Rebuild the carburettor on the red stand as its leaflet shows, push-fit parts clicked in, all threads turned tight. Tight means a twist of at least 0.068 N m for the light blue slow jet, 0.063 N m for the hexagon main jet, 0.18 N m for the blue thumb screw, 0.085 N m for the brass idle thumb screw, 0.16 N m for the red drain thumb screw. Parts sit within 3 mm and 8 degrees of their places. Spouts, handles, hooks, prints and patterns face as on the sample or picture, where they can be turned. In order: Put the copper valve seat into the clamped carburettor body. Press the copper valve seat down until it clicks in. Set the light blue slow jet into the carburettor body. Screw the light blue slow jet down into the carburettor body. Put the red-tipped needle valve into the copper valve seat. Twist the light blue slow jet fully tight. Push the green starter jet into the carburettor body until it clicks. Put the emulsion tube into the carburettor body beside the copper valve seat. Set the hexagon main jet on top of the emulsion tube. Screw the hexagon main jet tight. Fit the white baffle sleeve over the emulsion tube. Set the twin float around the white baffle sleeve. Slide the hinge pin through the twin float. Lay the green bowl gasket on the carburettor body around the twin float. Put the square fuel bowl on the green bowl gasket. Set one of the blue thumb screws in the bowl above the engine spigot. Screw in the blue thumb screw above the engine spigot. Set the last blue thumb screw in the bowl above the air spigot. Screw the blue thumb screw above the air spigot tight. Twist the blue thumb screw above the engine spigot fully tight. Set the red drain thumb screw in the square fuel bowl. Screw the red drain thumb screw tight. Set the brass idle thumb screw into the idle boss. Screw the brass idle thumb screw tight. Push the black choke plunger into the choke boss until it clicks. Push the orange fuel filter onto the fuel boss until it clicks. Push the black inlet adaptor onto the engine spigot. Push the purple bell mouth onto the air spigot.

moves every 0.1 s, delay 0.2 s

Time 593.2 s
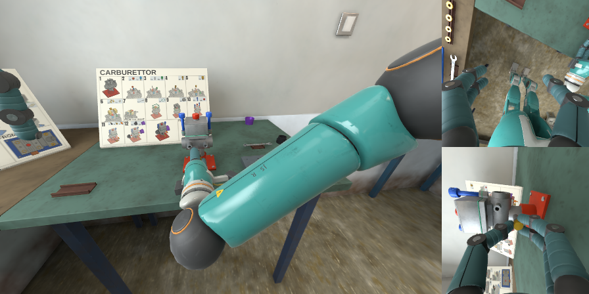C529 R479555333484514598514598488005t500490645i512512646m488513646e549503287 L426514281500600500587500549095t500556646i512445647m488444647e369453233 E491529

R497502498498501508500e500502499
R497502498498501509500
R497502498498500509500
R497502498498500508500
R497502498498501508500
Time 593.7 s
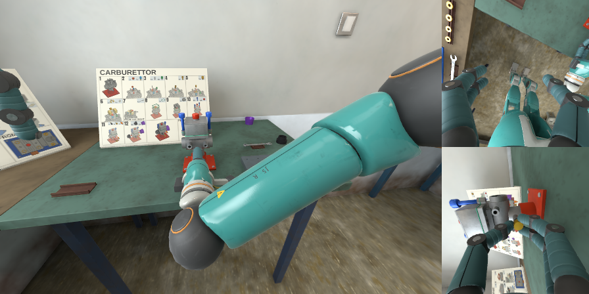C529 R479554334485514598497599485005t500490645i512512646m488512646e550505286 L426514281500600500587500549095t500556646i512445647m488444647e369453233 E491529

R497502498498501508500
R497502498498500508500
R497502498498500509500
R497501498497501513500
R497501498496502519500
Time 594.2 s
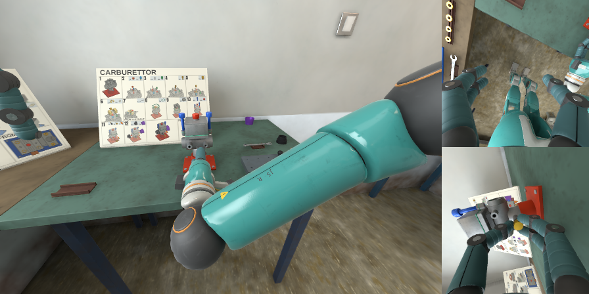C529 R479554334484514598482597483005t500490645i512512646m488512646e552507285 L426514281500600500587500549095t500556646i512445647m488444647e369453233 E491529

R497502498496503524500
R497502498496503525500e504510494
R497501498495503525500
R497501498495503525500
R497501498496503525500
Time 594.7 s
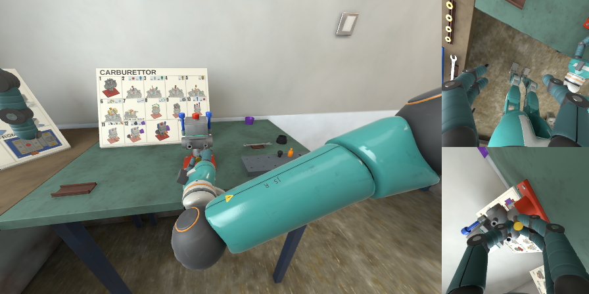C529 R479555334485515598443580479004t500490645i512512646m488512646e556513282 L426514281500600500587500549095t500556646i512445647m488444647e369453233 E491529

R497501498496503525500t500515493i500487494
R497501498496503525500
R497501498496503525500
R497501498496503526500e503509492
R497501498496503526500
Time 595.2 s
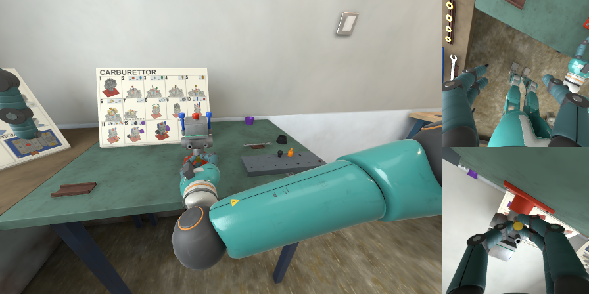C529 R480555334485515598415548480005t500490645i512511646m488512646e558518278 L426514281500600500587500549095t500556646i512445647m488444647e369453233 E491529

R497500498496503525500
R497500497496502525500
R497500497496502525500m500489496
R497500498496503525500
R497500498496503525500e500508492
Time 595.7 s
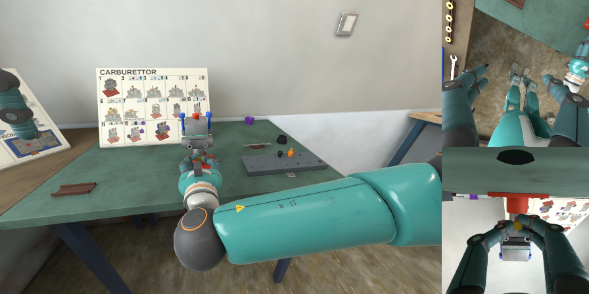C529 R480555334484514598401503484005t500490645i512511646m488512645e561523273 L426514281500600500587500549095t500556646i512445647m488444647e369453233 E491529

R497500497496503525500
R497500497496502521500
R500500500501499491500
hold
hold
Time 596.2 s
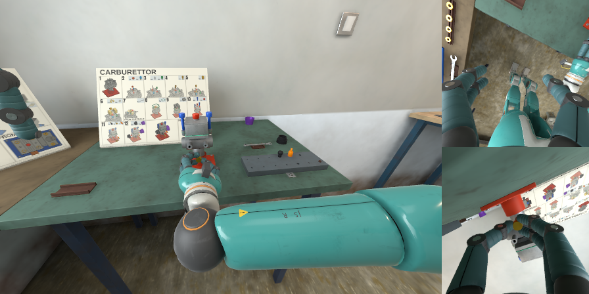C529 R480556334484515598407466490005t500489645i512510646m488512646e561528269 L426514281500600500587500549095t500556646i512445647m488444647e369453233 E491529

hold
hold
R498500498499500506500
R498500497497501513500
R498500497497501516500
R498500497498501515500e501504496
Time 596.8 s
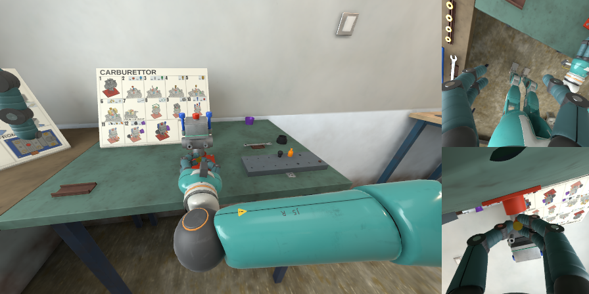C529 R480556334485514598404475489005t500489645i512511646m488511645e561527270 L426514281500600500587500549095t500556646i512445647m488444647e369453233 E491529

R498499498498501510500
R498499498
hold
hold
R500500500500500500500
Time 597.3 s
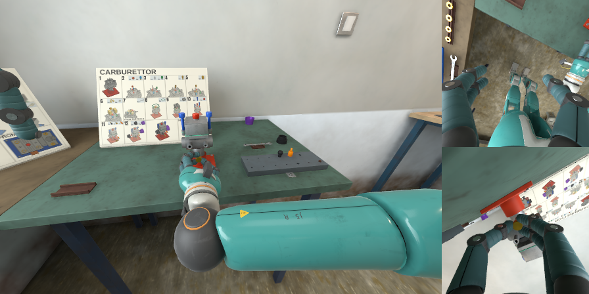C529 R480556334484515598410456492004t500489645i512510646m488512646e562529268 L426514281500600500587500549095t500556646i512445647m488444647e369453233 E491529

Rt500517491
hold
hold
R500500500500500500500
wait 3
Rt500512495i500492496m500492498
Rt500503499i500498499m500498500
Rt500499500i500501500m500501500
Rt500498500i500502500m500502500
Rt500497500i500503500m500503500
Rt500495500i500505500m500505500
Rt500492500i500509500m500509501
Ri500510500m500509501
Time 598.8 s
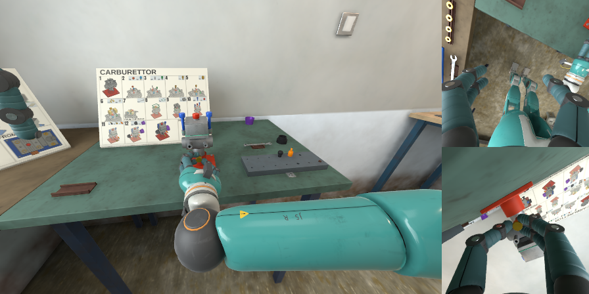C529 R480556334484515598410457492009t500487646i512512646m488514646e562529268 L426514281500600500587500549095t500556646i512445647m488444647e369453233 E491529

Ri500506500m500503501
Ri500502500m500499500
R500500499i500499500
R500500495
R499500490500499501500
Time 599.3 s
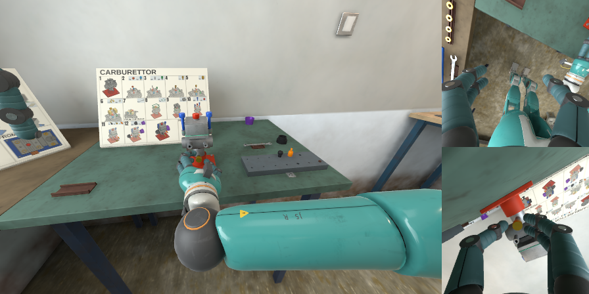C529 R480556334484515598410457492025t500479646i512521646m488522647e562529268 L426514281500600500587500549095t500556646i512445647m488444647e369453233 E491529

R500500486
R502500485
R502500490
hold
hold
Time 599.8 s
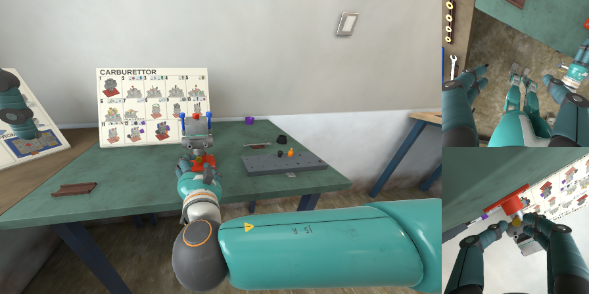C529 R480556328483515597411456491024t500479646i512520646m488520647e563530266 L426514281500600500587500549095t500556646i512445647m488444647e369453233 E491529

hold
R499500500e499504496
Re499511487
Re500516479
R500500500e499516476
R500500499501499495500t500498500i500501500m500501500e498512481
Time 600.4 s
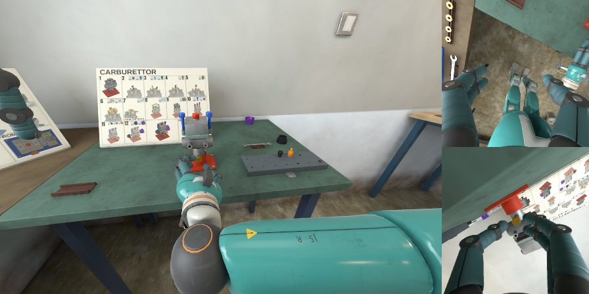C529 R480555328483515598411456492024t500479646i512520646m488520647e563533263 L426514281500600500587500549095t500556646i512445647m488444647e369453233 E491529

R501498499504498481500
R502497499506496468500t500499500
R502496499507495463500i500501500
R502497499508495463500
R502497498508495463500
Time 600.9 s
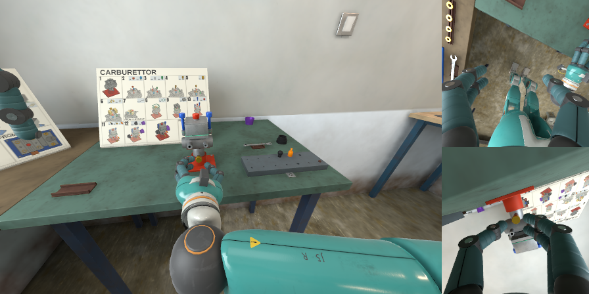C529 R481555327484514598403481487026t500477646i512521646m488521647e564536258 L426514281500600500587500549095t500556646i512445647m488444647e369453233 E491529

R502497499508496463500e501488517
R502496499508497462500
R502497499507497462500
R502496499507497462500
R503496499508497462500e498485515
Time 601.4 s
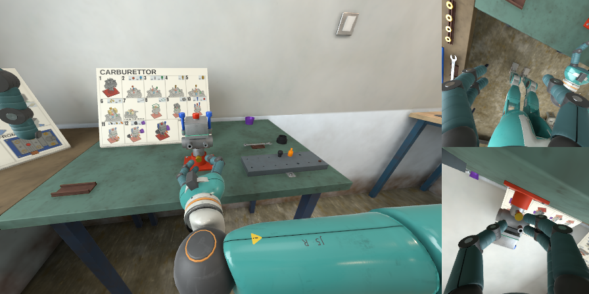C529 R482553327484510598415550481027t500477646i512521646m488521647e565530266 L426514281500600500587500549095t500556646i512445647m488444647e369453233 E491529

R502496498508497462500e497484516
R502497499507498462500e496485515
R503497499507498462500
R503495499507497462500
R503495499506497463500
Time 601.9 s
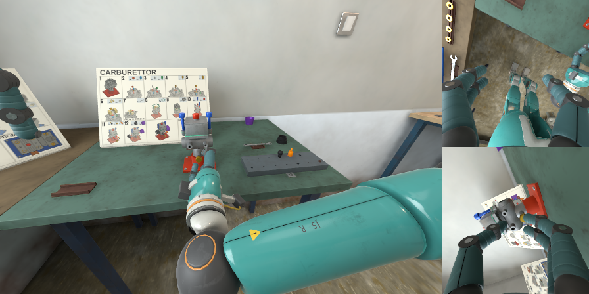C529 R483551326484507599470595489027t500477646i512521646m488521647e563523274 L426514281500600500587500549095t500556646i512445647m488444647e369453233 E491529

R504496499506497462500
R505495499506497462500e497479515
R506494500505495462500e500474517
R509492500503492463500e509468519
R515490501498487467500
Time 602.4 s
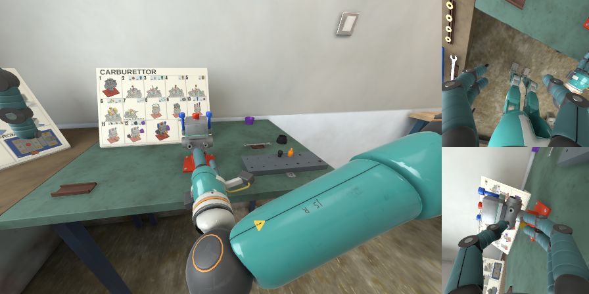C529 R485548325482506598540592502027t500477646i512521646m488521647e563514281 L426514281500600500587500549095t500556646i512445647m488444647e369453233 E491529

R523485505492478474500
R529481506487472482500
R530482505488469488500
R529483505491468491500
R529486507495469491500
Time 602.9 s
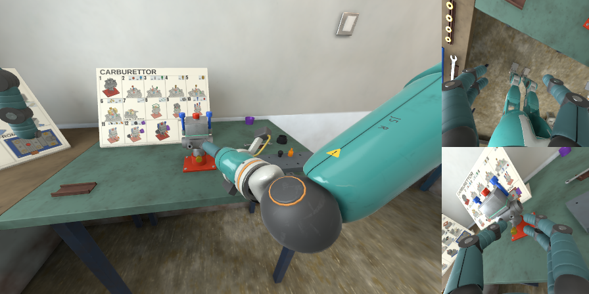C529 R494542326458525587578559520027t500477646i512521646m488521647e581487290 L427514281500600500587500549095t500556646i512445647m488444647e369453233 E491529

R529488509498469490500
R529493510500472487500
R527497511502476485500
R524500512504479484500
R525503514505480479500
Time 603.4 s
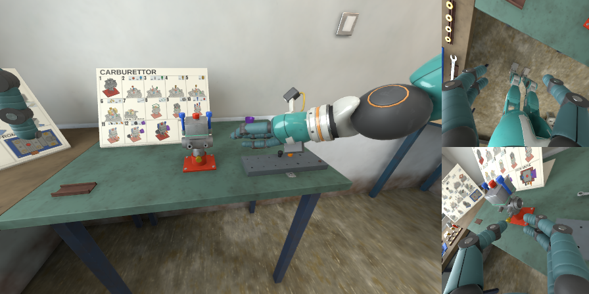C529 R509536330426543551567547558027t500478646i512521646m488521647e607462280 L427514281500600500587500549095t500556646i512445647m488444647e369453233 E491529

R527505516506480473500
R526507517506479470500
R524509518505479468500e480483516
R523511518503479467500e473483520
R523510518502478469500e470489521
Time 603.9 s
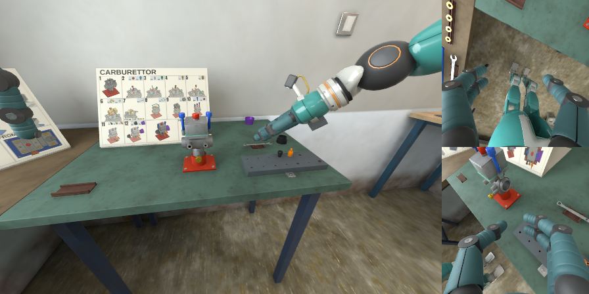C529 R523538337434570529551514585027t500478646i512521646m488521647e611462276 L426514281500600500587500549095t500556646i512445647m488444647e369453233 E491529

R523511519499476469500
R523512518497476470500
R521511517496476473500
R518510515495479477500
R513511510495485484500
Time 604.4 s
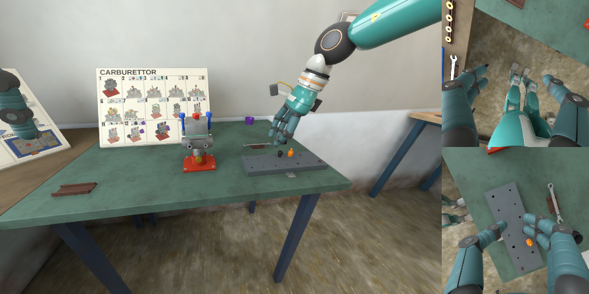C529 R538545348480598509506492600027t500478646i512521646m488521647e591458289 L426514281500600500587500549095t500556646i512445647m488444647e369453233 E491529

R508514506497491491500
R504514502498496496500
hold
hold
hold
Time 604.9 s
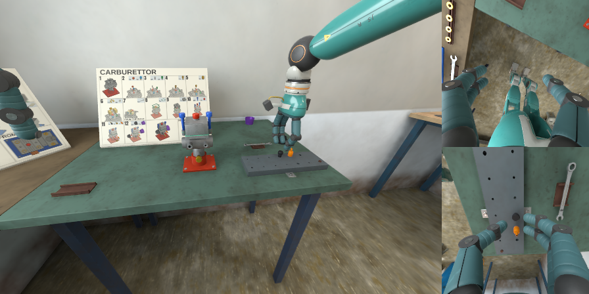C529 R544551352499600500484500599027t500478646i512521646m488521647e581463293 L427514281500600500587500549095t500556646i512445647m488444647e369453233 E491529

hold
hold
R500508500500500499500
R500515499
R500517499
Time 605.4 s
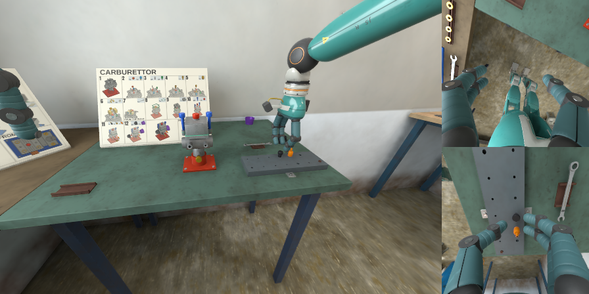C529 R544552352499600500484500599027t500478646i512521646m488521647e581463293 L426514281500600500587500549095t500556646i512445647m488444647e369453233 E491529

R500512500
R499508500
R500505500
R500503500
hold
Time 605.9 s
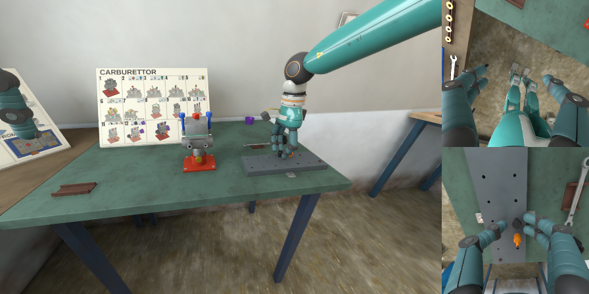C529 R543558351500600500484500599027t500478646i512521646m488521647e579467294 L426514281500600500587500549095t500556646i512445647m488444647e369453233 E491529

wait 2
Rt500506500i500495500m500495500
hold
Rt500506500m500495500
Rt500506500i500495500m500495500
Rt500506500i500495500m500495500
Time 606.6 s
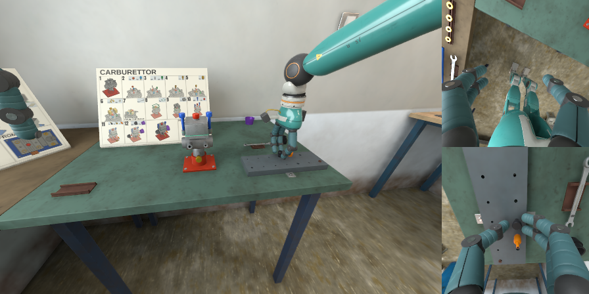C529 R543559351500600500484500599018t500482646i512518647m488518647e579468294 L426514281500600500587500549095t500556646i512445647m488444647e369453233 E491529

Rt500506500i500495500m500495500
Rt500506500i500495500m500495500
Rt500502499i500499499m500499499
Rt500506497i500496498m500496498
Rt500511494i500492496m500492496
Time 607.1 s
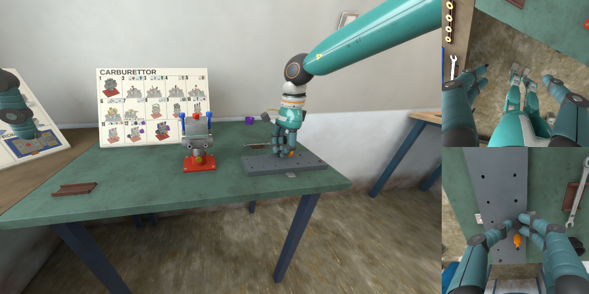C529 R543559351500600500484500599008t500488647i512513647m488513647e579468294 L426514281500600500587500549095t500556646i512445647m488444647e369453233 E491529

Rt500514493i500490496m500490496
Rm500490496
R500498500t500512495
R500495500
R500491500
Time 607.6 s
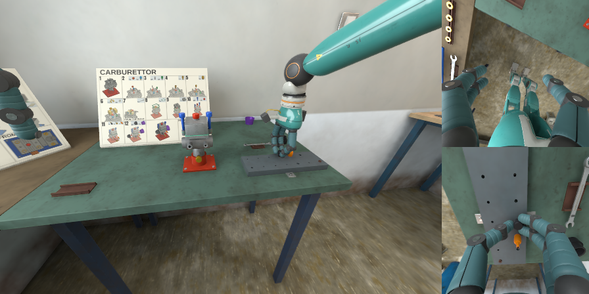C529 R543559351500600500484500599006t500490645i512513646m488512646e579468294 L426514281500600500587500549095t500556646i512445647m488444647e369453233 E491529

R500488500t500511495
R498485499501502501500
R495481496502505505500
R491481493504511511500e522482492
R486484488505517517500
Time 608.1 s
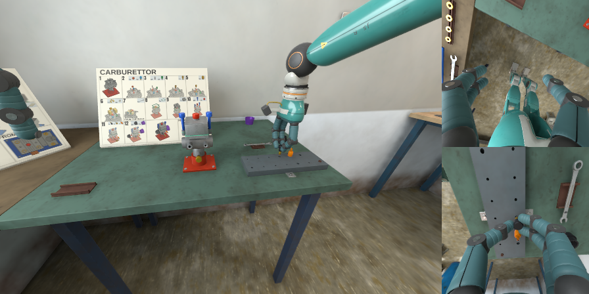C529 R543553351499600501486499599006t500490645i512513646m488512646e581464293 L426514281500600500587500549095t500556646i512445647m488444647e369453233 E491529

R483488485505520521500
R481490485504521524500
R481490485502521525500
R481489485500520525500
R481489485499519526500
